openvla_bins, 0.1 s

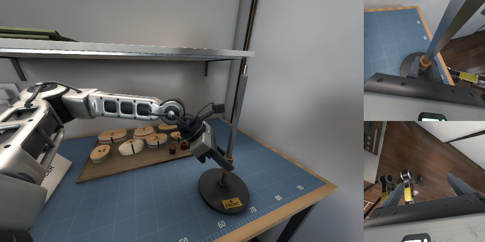R 414 236 70, 0 91 41, 88 19 -43, 110. L 127 116 339, 72 68 16, -18 40 -90, 22. Base. Head 28 24. Camera 1104, 0 -91 -41

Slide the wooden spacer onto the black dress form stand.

128 128 128 128 128 128 255 128 137 132 128 128 128 0 128 128 128 128 128
